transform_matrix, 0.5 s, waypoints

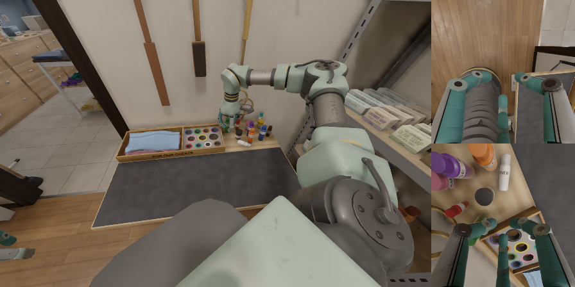R 501 -422 93, 0 0 -100, -3 100 0, 27, tips 0 -21 147, 18 11 147, -19 11 147. L 390 301 145, 18 1 -98, 98 1 18, 48, tips 0 32 147, 27 -16 147, -28 -16 147. Base. Head -36 46. Camera 91 -47 545, 56 -41 -72, -58 -81 0
right matrix: -1.000 -0.032 -0.002 0.501 -0.032 0.999 -0.002 -0.422 0.002 -0.002 -1.000 0.093; gripper: 0.027; thumb: 0.000 -0.021 0.147; index: 0.018 0.011 0.147; middle: -0.019 0.011 0.147
left matrix: -0.010 0.984 0.179 0.390 1.000 0.009 0.006 0.301 0.005 0.179 -0.984 0.145; gripper: 0.048; thumb: 0.000 0.032 0.147; index: 0.027 -0.016 0.147; middle: -0.028 -0.016 0.147
base: 0.000 0.000 0.000
head: -0.621 0.800

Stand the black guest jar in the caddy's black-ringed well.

right matrix: -0.984 -0.176 0.001 0.494 -0.176 0.984 0.004 -0.445 -0.002 0.004 -1.000 0.092; gripper: 0.034; thumb: 0.000 -0.025 0.147; index: 0.021 0.013 0.147; middle: -0.022 0.013 0.147
left matrix: -0.010 0.984 0.179 0.390 1.000 0.009 0.005 0.301 0.003 0.179 -0.984 0.145; middle: -0.027 -0.016 0.147
base: 0.000 0.000 0.001
